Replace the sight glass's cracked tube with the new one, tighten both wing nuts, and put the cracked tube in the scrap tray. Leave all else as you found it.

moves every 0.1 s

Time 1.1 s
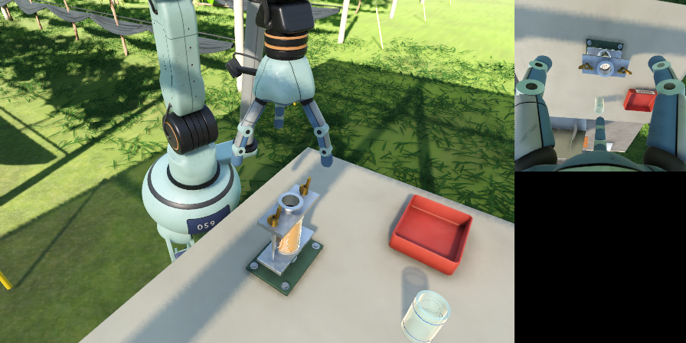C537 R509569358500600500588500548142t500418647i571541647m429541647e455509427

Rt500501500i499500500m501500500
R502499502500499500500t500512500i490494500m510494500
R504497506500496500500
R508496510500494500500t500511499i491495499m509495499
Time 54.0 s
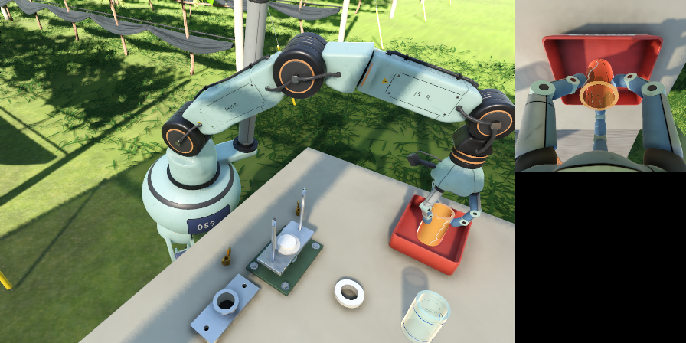C537 R602626373500600500593500537048t500468646i526516646m471517646e522549402

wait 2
Rt500507498i492496497m509495497
R500499500t500501500i499500500m501500500
Rt500498500i502501500m498501500
Rt500496500i504502500m497502500
Rt500489500i511506500m492504500
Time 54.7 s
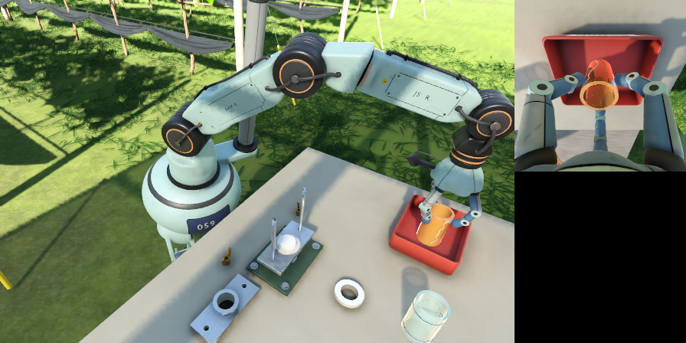C537 R602626373500600500593500537055t500464646i529517646m468519647e522549402

Rt500485500i514508500m487507500
Rt500489500i511506500m491505500
Rt500495500
R500498500
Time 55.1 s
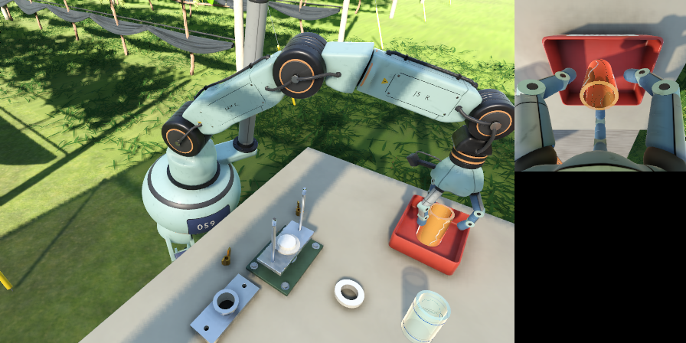C537 R602626373500600500593500537080t500452647i540524646m458524647e522549402

R500488500
R499478499i501500500
R494474489
R487476477
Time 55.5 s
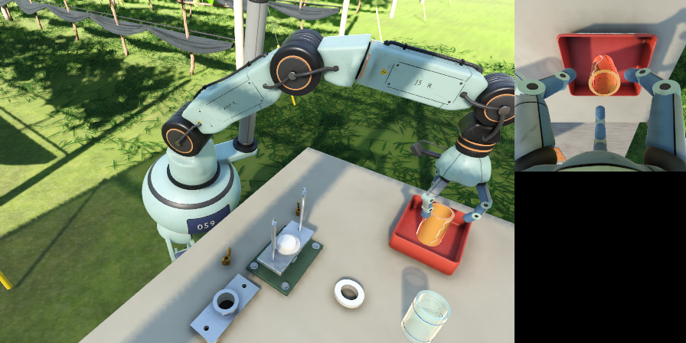C537 R601616370500600500593500537080t500452647i541524646m458524647e520548402

R479484463
R474492452
R471496447
R470498446
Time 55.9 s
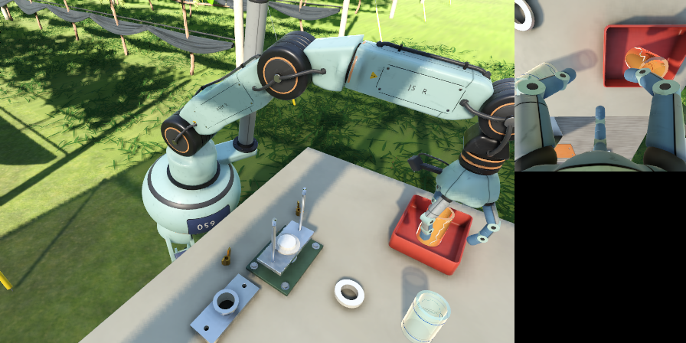C537 R589613349500600500593500537080t500452647i541524646m458524647e515546394

R470500446
R471501448
R472501449
R475503454
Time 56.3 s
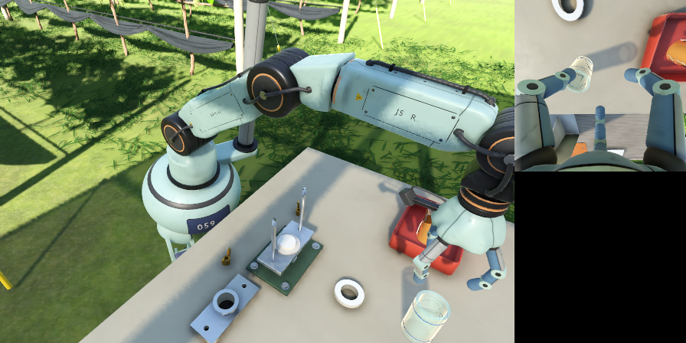C537 R576613326500600500593500537080t500452647i541524646m458524647e511551384

R481506466
R489507479
R495504491
R499502498
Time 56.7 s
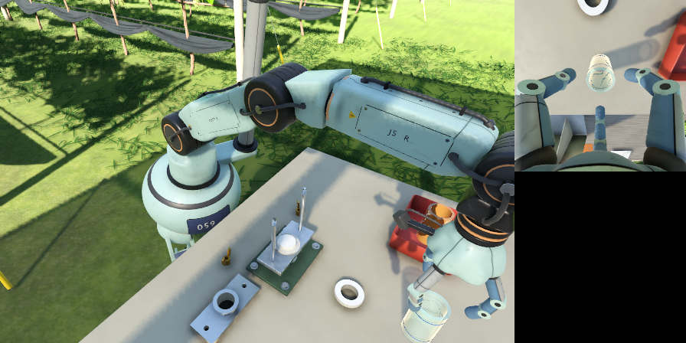C537 R572615318500600500593500537080t500452647i541524646m458524647e509555378

hold
hold
hold
R501511500t500505500i496497500m504498500
R501523500
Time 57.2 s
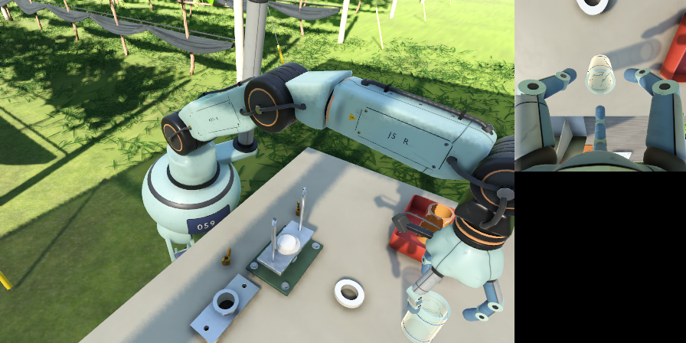C537 R572619318500600500593500537077t500454647i540523646m460523647e510556378

R502527499t500505500i496497500m504497500
R502523499t500505500i496498500m504497500
R501514500t500505500i496498500m504497500
Rt500505500i496498500m505498500
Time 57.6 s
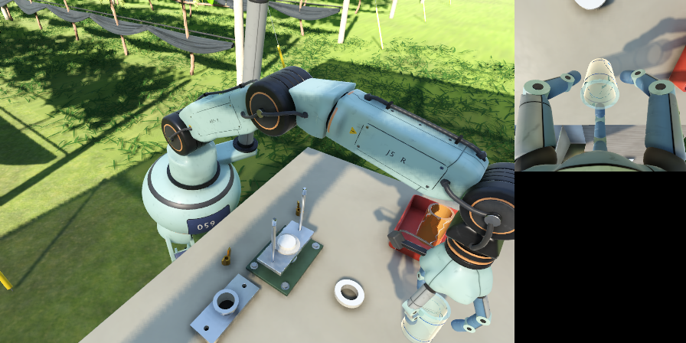C537 R573627318500600500593500537065t500460647i535520647m464520647e510557377

Rt500505500i496498500m505498500
Rt500505500i496498500m505498500
Rt500505500i496498500m505497500
Rt500505500i496498500m505497500
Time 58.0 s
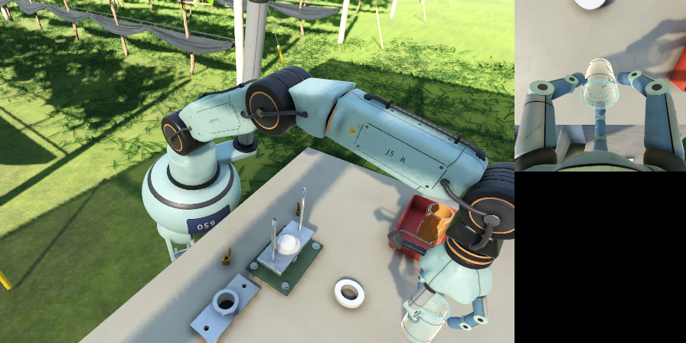C537 R573627318500600500593500537054t500466647i531518647m470518647e510557378

Rt500505500i496498500m505497500
Rt500499500i496498500m505497500
Rt500499500i496497500m500499500
Rt500504499i497498499m504497498
Rt500511497i491495497m511494496
